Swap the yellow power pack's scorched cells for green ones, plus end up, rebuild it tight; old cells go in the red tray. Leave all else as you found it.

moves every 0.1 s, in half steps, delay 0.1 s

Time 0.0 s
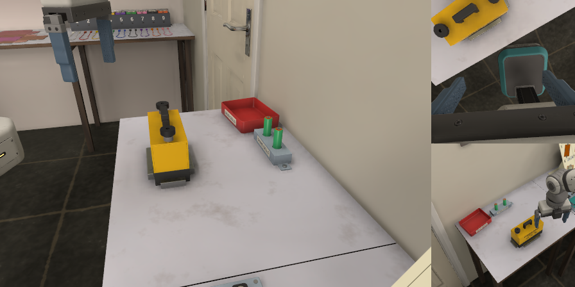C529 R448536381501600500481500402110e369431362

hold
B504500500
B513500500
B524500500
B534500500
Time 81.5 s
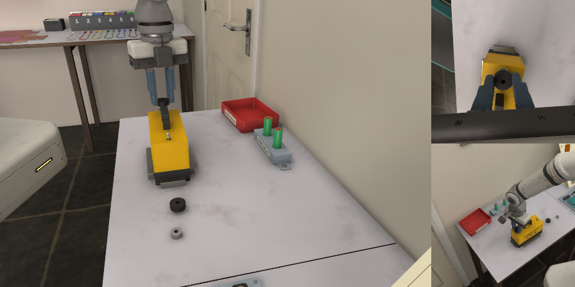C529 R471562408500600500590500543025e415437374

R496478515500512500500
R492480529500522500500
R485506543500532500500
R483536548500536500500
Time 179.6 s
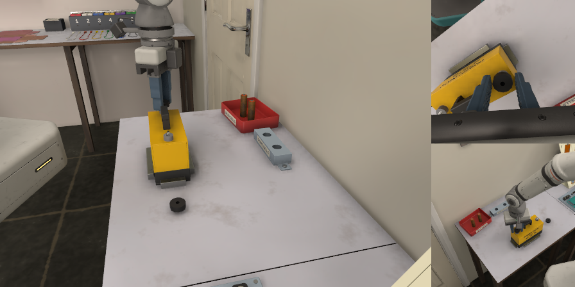C529 R471564408500600500511500599033e417438375

R500498500500482500500
R500498500
hold
hold
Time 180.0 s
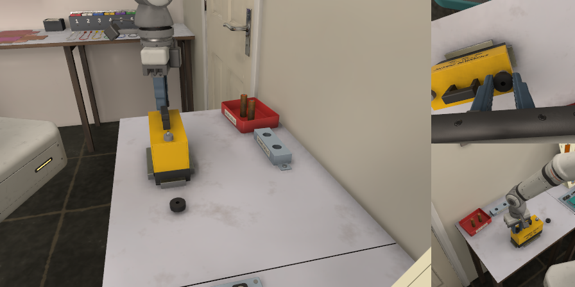C529 R471564408500600500497500600025e417438375

hold
hold
R500498500500528500500
R500498500500558500500
R500498500500588500500
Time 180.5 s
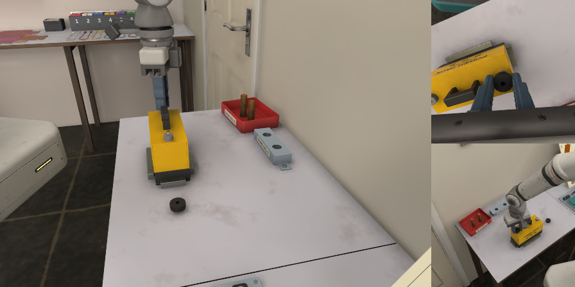C529 R471564408500600500515500599025e417438374

R500498500500606500500
R500498500500618500500
R500498500498620501500
R500498500498618501500
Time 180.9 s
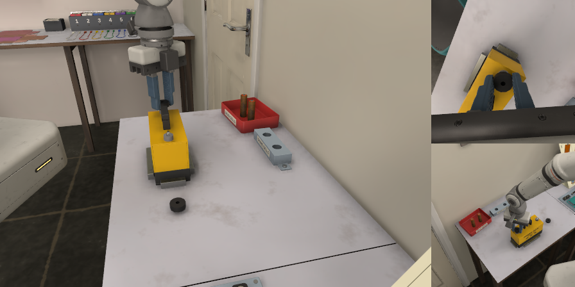C529 R471564408500600500581500559025e417438374

R500500500497618499500
R500500500499618498500
R500500500500618500500
R500500500500618500500
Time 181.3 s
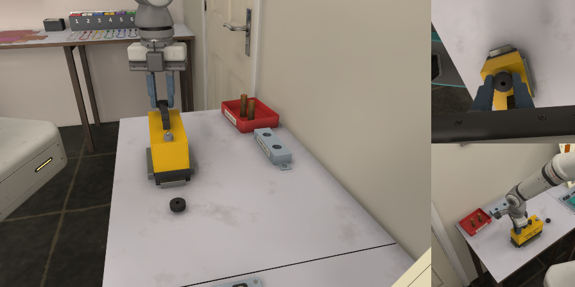C529 R471564408500600500598500481025e417438375

R500500500499620498500
R500500500497620499500
R500500500497618499500
R500500500497618499500
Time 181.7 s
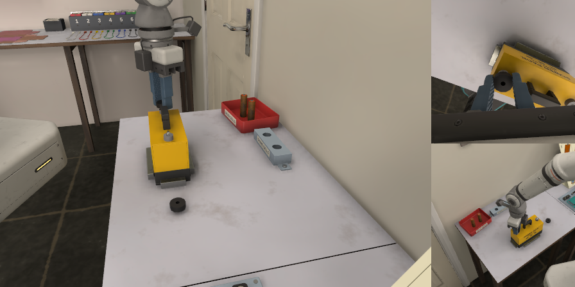C529 R471564408500600500551500414025e417438375

R500500500499618498500
R500500500498618501500
R500500500498618501500
R500500500497620499500
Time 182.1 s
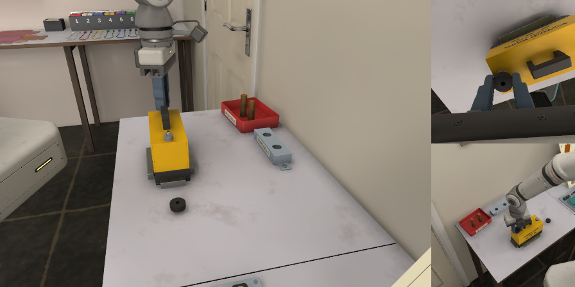C529 R471564408500600500471500404025e417438374

R498500501497620499500
R498500501498618501500
R500500500500618500500
R500500500500620500500
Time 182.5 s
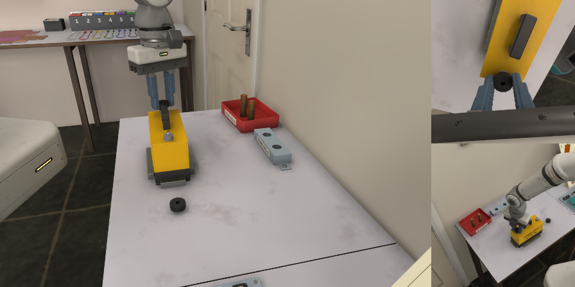C529 R471564408500600500410500457025e417438375

R500500500498620501500
R500500500498618501500
R500500500500616500500
R500500500500600500500
